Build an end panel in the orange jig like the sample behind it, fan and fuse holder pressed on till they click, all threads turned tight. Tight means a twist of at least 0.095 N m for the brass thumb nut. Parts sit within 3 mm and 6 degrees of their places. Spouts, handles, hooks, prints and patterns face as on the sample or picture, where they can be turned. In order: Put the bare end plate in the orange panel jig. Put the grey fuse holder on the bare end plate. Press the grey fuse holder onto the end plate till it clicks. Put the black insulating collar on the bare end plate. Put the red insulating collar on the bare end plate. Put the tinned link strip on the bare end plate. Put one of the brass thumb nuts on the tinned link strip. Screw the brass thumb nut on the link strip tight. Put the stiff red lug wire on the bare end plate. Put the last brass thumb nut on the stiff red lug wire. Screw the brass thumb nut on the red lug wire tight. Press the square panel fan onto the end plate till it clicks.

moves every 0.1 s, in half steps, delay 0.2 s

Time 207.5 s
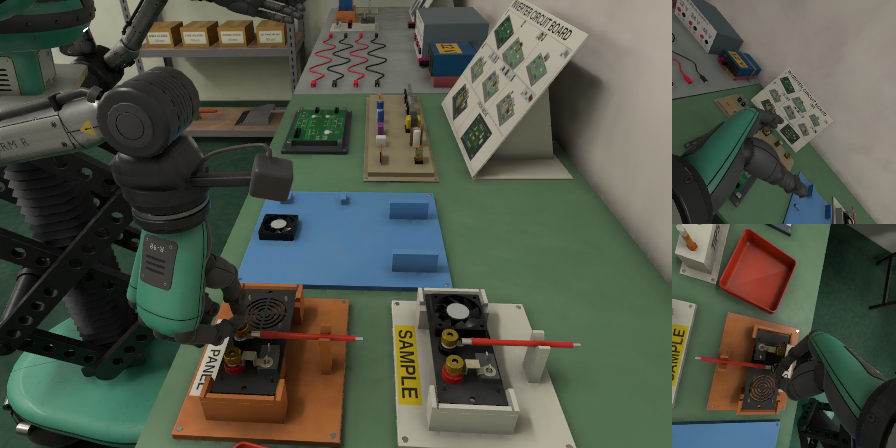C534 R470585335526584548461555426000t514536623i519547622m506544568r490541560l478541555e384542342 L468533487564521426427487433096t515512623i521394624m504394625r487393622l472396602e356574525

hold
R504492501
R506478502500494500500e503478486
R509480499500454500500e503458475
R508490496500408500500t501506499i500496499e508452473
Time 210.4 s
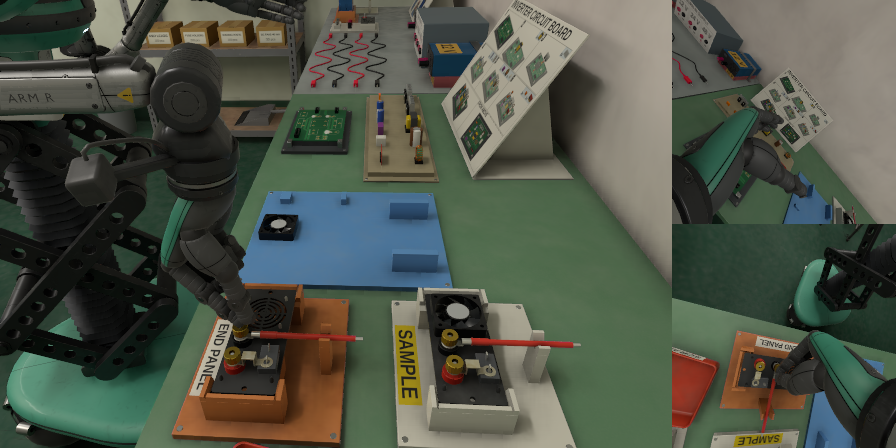C534 R471584336550584478423555534000t515538625i517548625m506544569r490540561l478540555e387521333 L468533486564521426427487433096t515512623i521394624m504394625r487393622l472396602e356574525

R514512503502622501500m500500503r500500503l501499502
R513510500502628501500m500500504l500499503e530498500
R512510496502628501500r500500503
R511510493502628501500i499508502m500500502
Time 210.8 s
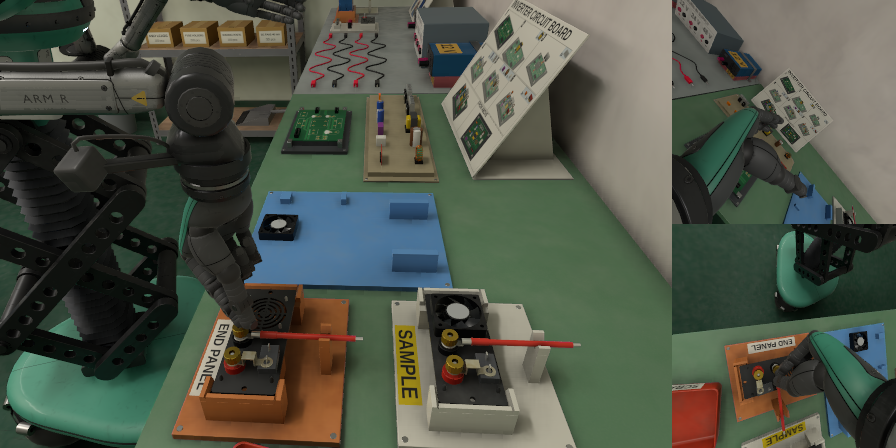C534 R472585336528584453457555572000t514535626i518544623m506544570r490541563l479540557e392521333 L468534487564521426427487433096t515512623i521394624m504394625r487393622l472396602e356574525

R509510493500628500500t500506498
R508510490500626500500m500500501l501500501e510502502
R504510489500626500500e502502501
R503510486501628498500t501507498i500507502e497506501
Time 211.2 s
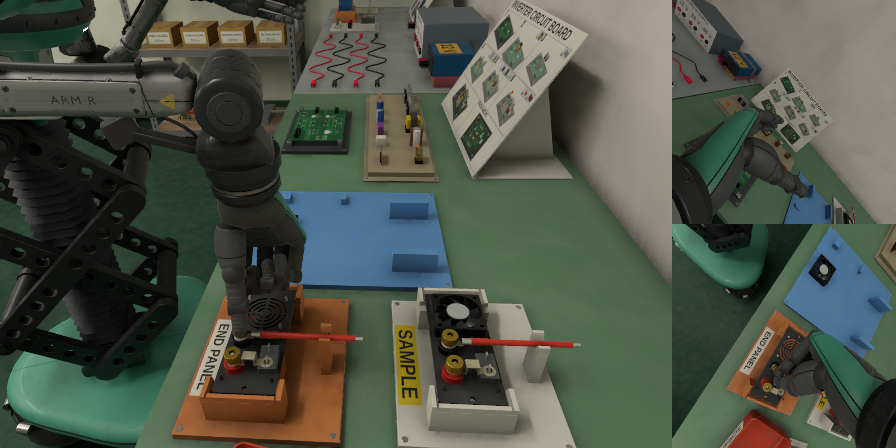C534 R473585335482584448528555579000t514534626i518544623m506544573r490541565l478539558e397521333 L468534487564521426427487433096t515512623i521394624m504394625r487393622l472396602e356574525

R500510487501628498500t501508498m500500499l500500499e493512502
R497510486500628500500i500507502r500500499e484516503
R494510487500628500500e480518503
R492510488500628500500t500507498m500500499
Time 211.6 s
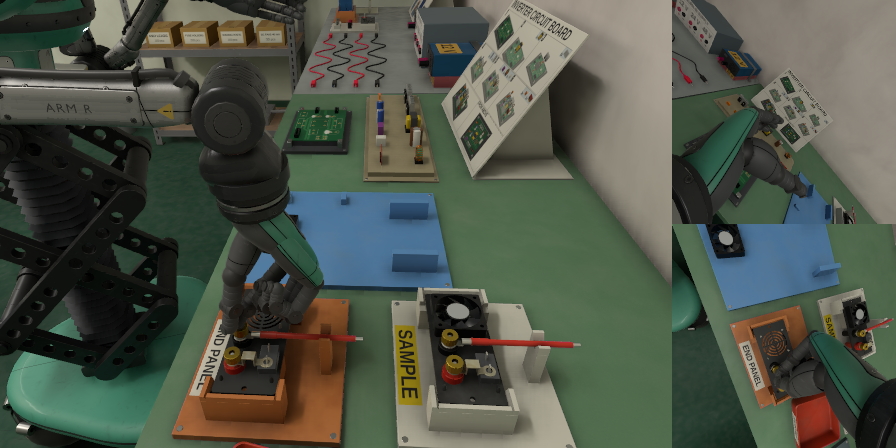C534 R473585334449584481579554530000t514535625i519544623m506544573r490541565l479539559e396522333 L468534486564521426427487433096t515512623i521394624m504394625r487393622l472396602e356575525

R490508492500628500500i499508502
R489508494500628500500i500508502
R489510496499626502500i500508501r500500499l500500499e471526508
R488510498499626502500m500500499e471522508
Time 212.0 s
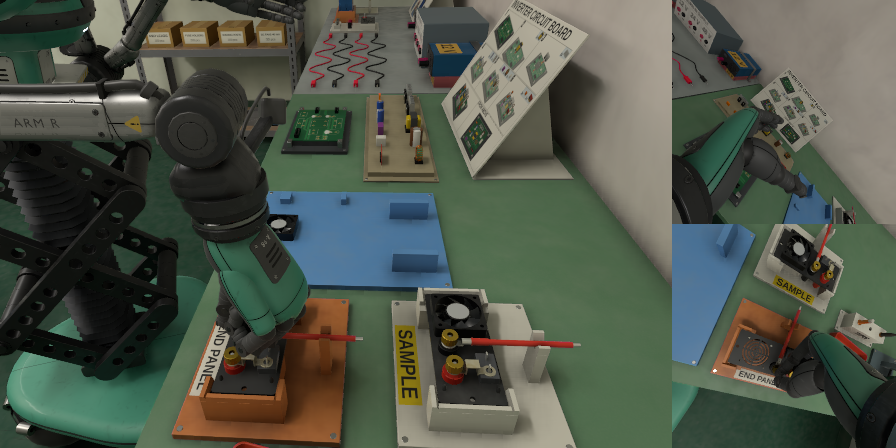C534 R471585334453584527573554459000t514535625i519544623m506544572r490540564l479539558e391527334 L468533486564521426427487433096t515512623i521394624m504394625r487393622l472396602e356574525

R487510501501628503500e472526511
R488508504500628500500t501506498i500505502m500500498r499500498l500501499e474530514
R492508505500628500500i500505502m500500498l500501498
R493508508499618502500t501505498m500500498r500501498
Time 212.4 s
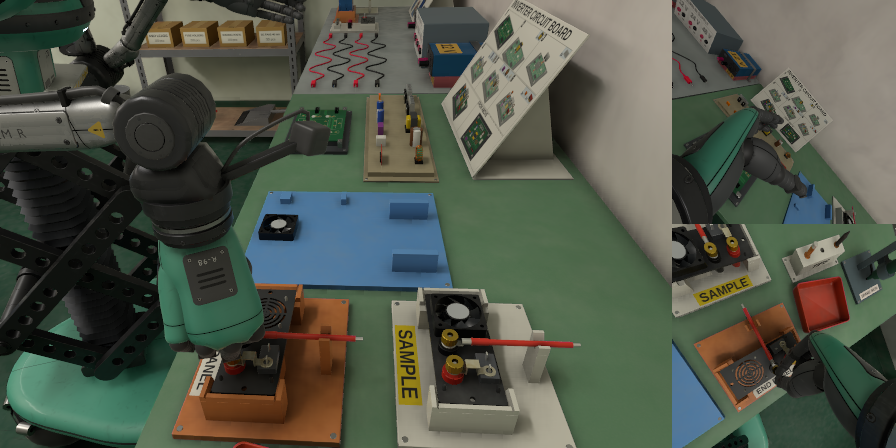C534 R470585334491584554515555418000t513537624i519547622m506544571r490540563l479539557e385532337 L468533486564521426427487433096t515512623i521394624m504394625r487393622l472396602e356574525

R498508506501578503500
R501508503501534503500m500500499
Rt501504499
hold
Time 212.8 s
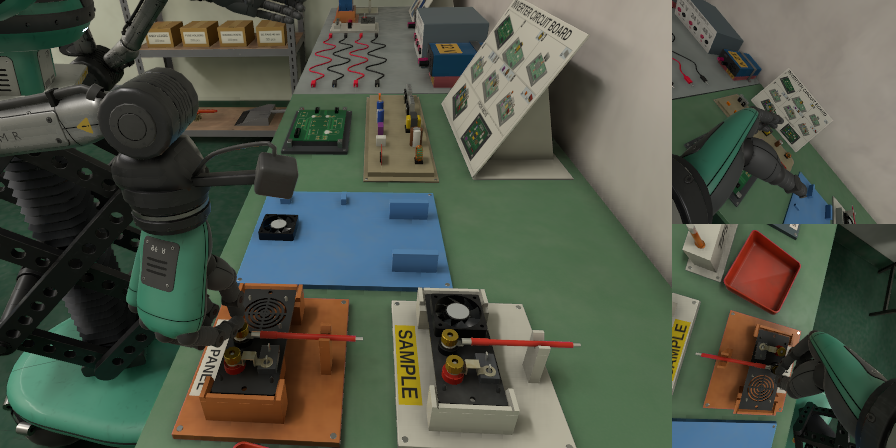C534 R470585335525584548462555425000t513537624i519547622m506544569r490541561l478540555e383537339 L468533487564521426427487433096t515512623i521394624m504394625r487393622l472396602e356574525

R504504500
R506492502
R506478502500494500500i500506502
R509480499500454500500
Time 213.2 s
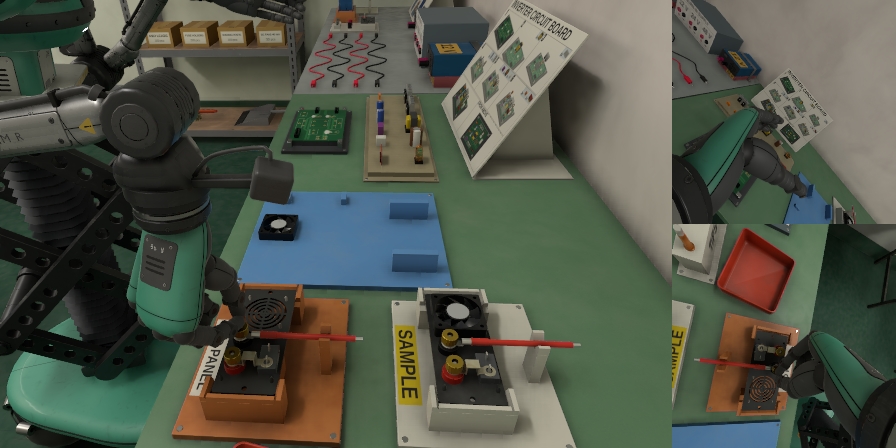C534 R470585335525584548461555426000t513537624i519547622m506544568r490541561l478540555e383537339 L468533487564521426427487433096t515512623i521394624m504394625r487393622l472396602e356574525

R508490496500408500500t500504499i500499500e510468485
R508498496500382500500t501508497i501494498m500500499r500500499l501500499e513462481
R509498499500376500500t501509497i501492497m500500497r500500497l500501498
R510500502500374500500t501504498i501496498l501501498
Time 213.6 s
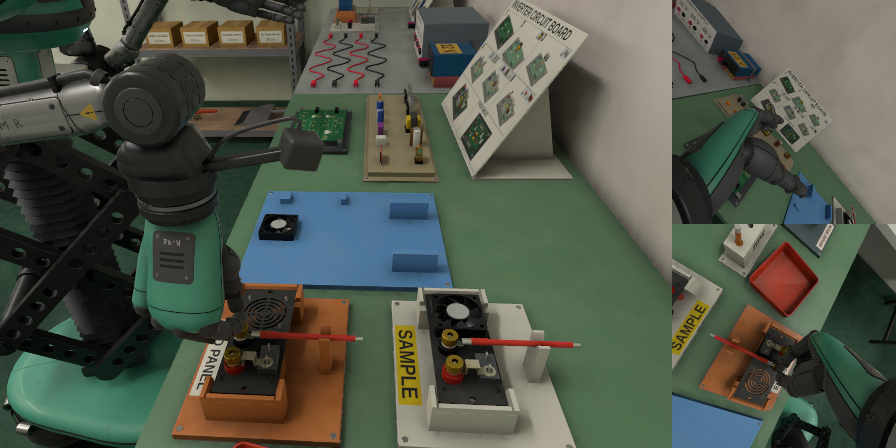C534 R471582335504584555494555416000t513541623i519552624m506544568r490541561l478540555e385534337 L468533486564521426427487433096t515512623i521394624m504394625r487393622l472396602e356574525

R509498503501374498500t500499500i499501500m500500497l500501498
R507500505501376498500m500501500r499501500l500500499e525472490
R504500506501376498500m500500501r499500501l500499501e522472491
R504500506498376499500t501503500i500498500m500500503r500500502
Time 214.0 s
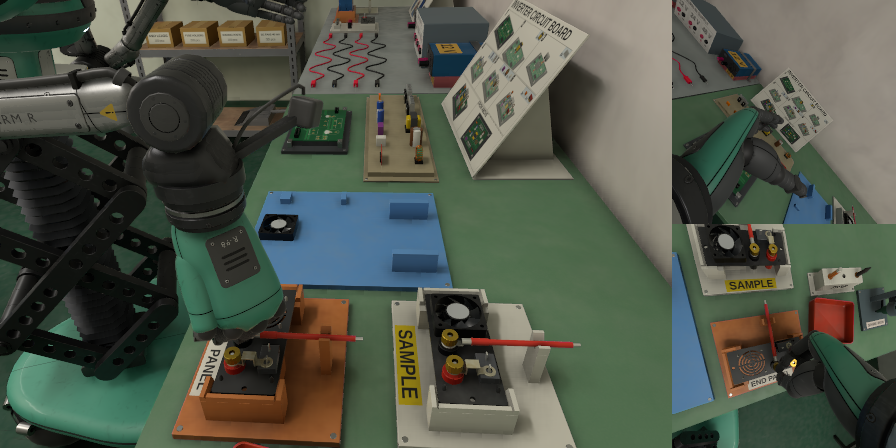C534 R471582334457583534566555449000t513541623i519552624m506544565r490541558l478541553e390527334 L468533486564521426427487433096t515512623i521394624m504394625r487393622l472396602e356575525

R504500508498376499500t501507498i501493498m500500501r500500501
R503500510500376500500t501509497i501492497m500501499r500501498l500501499
R501498509501374498500t501504498i500496498m500500497l500501498e512484496
R497498507501374498500t501500500i499501500m500500498
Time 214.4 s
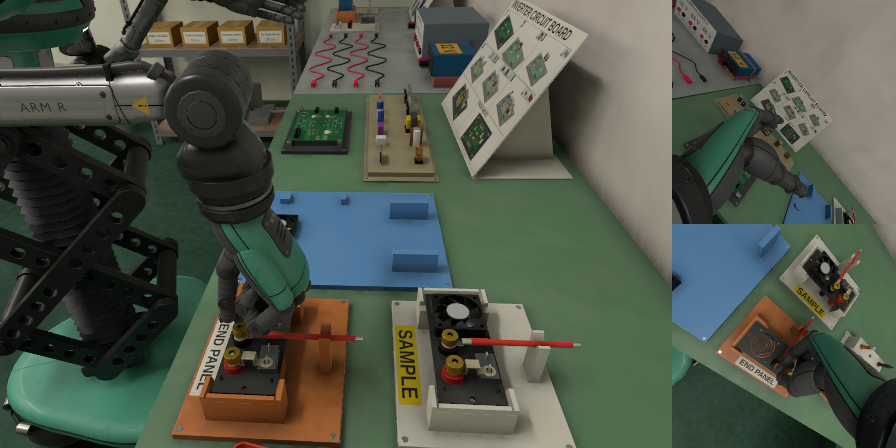C534 R471582334446584488582555517000t513542623i520551624m506544567r490542559l478540554e395523333 L468534486564521426427487433096t515512623i521394624m504394625r487393622l472396602e356574525

R495498509500376500500m500499500r500500501l501500500
R495498509500376500500t501500500m500500502l501499502
R492500505500376500500r500499502e494494498
R490500503502376501500t501505498i500495498m500500502
